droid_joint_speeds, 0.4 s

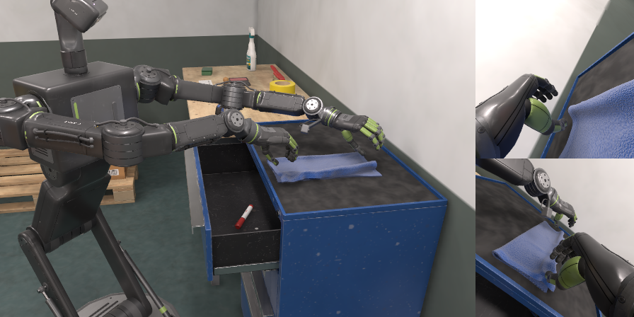R joints 87 -16 -93 61 -123 33 -139, 503 324 1029, 17 34 -93, 53 76 37, 25, tips 15 27 124, 21 67 125, 4 67 125, -12 67 121, -28 70 109. L joints 59 59 -52 55 111 -18 -59, 691 539 1030, 65 15 -74, -75 27 -61, 51, tips 15 -14 125, 21 -80 125, 4 -80 125, -12 -80 122, -28 -82 109. Torso joints 446. Camera 1060 -658 1560, -53 73 -43, 81 59 0

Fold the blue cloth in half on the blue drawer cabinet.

[0.12, 0.27, 0.05, 0.50, -0.11, 0.22, 0.25, 0.74, 0.000, 0.000, 0.000, 0.000, 0.000, 0.000, 0.000, 0.000, 0.000, 0.000, 0.000, 0.000, 0.000, 0.000, 0.000, 0.63, 0.24, -1.00, 0.40, -1.57, 0.12, 2.33, 0.47, 0.000, 0.000, 0.000, 0.000, 0.000, 0.000, 0.000, 0.000, 0.000, 0.000, 0.000, 0.000, 0.000, 0.000, 0.000, -0.002]
